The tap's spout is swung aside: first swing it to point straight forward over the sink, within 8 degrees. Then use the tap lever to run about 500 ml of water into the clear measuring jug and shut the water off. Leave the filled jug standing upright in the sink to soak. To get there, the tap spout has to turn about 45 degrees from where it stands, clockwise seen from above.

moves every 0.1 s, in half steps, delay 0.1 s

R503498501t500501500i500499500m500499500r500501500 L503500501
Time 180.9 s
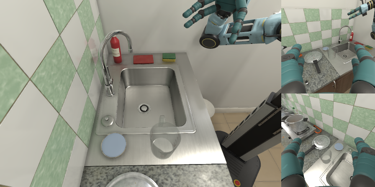C550 R539547347435544437432503573112t519434631i519566631m481566631r481434631e578591415 L621564249411509545546505589112t519566631i519434631m481434631r481566631e713616251

R497504511501502497500t500512500i500488500m500488500r500512500
R486510528506508494500
R468522550512514490500t500511500i500489500m500489500r500511500
R451532572517520486500t500510499i500490499m500490499r500510499
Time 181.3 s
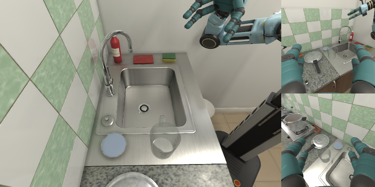C550 R537548351435547441434503575093t519446631i519555632m481555632r481445632e578591416 L621564249411509545546505589112t519566631i519434631m481434631r481566631e713616251

R440540588519526481500t500511500i500490500m500490500r500510500
R431546599523530480500t500511500i500489500m500489500r500511500e519488528
R428548604524532478500t500512500i500489500m500489500r500511500e518482530
R427550609526532477500t500512500i500489500m500489500r500511500e523472539
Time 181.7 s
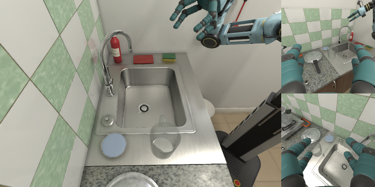C550 R526556366433560456445501584069t519459631i519543631m481543631r481457631e581591419 L621564249411510545546505589112t519566631i519434631m481434631r481566631e713616251

R427550609526532477500t500510500i500489500m500489500r500511500e518468536
R426548609527532479500t500505500i500495500m500495500r500505500
R426548609527532479500t500503500i500495500m500495500r500505500
R425548608527532479500
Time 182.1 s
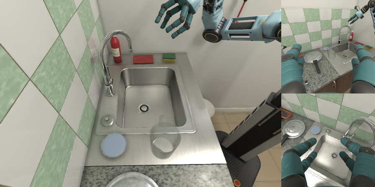C550 R514564383436573476460495591051t519468631i519535631m481535631r481465631e583587423 L621564249411510545546505589112t519566631i519434631m481434631r481566631e713616251

R425550608527534479500t500506499i500491499m500491499r500509499
R425550608527534479500t500501500i500499500m500499500r500501500
R426550609527534479500i500499500m500499500r500501500
R426550609527532479500 L504498501
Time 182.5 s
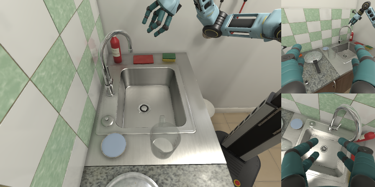C550 R501573401444583497475487596044t519470631i519531631m481531631r481469631e582581425 L621564249411510545546505589112t519566631i519434631m481434631r481566631e713616251

R425550608527532479500
R426550605526530481500t500499500
R433554593524526484500
R442556577519520488500
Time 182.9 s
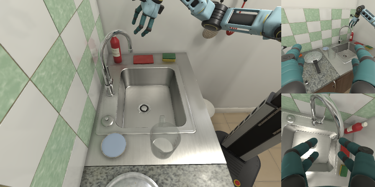C550 R490580416454588514487478597046t519469631i519531631m481531631r481469631e579575424 L621564249411510545546505589112t519566631i519434631m481434631r481566631e713616251

R454562559513514494500
R459566544508508498500
R466566532
R474558523503502501500
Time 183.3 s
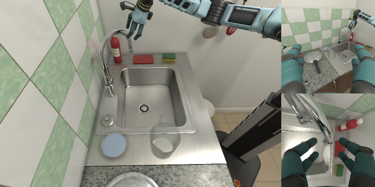C550 R482592426460589523492472596046t519469631i519531631m481531631r481469631e575569422 L621564249411510545546505589112t519566631i519434631m481434631r481566631e713616251

R482544516
hold
hold
hold
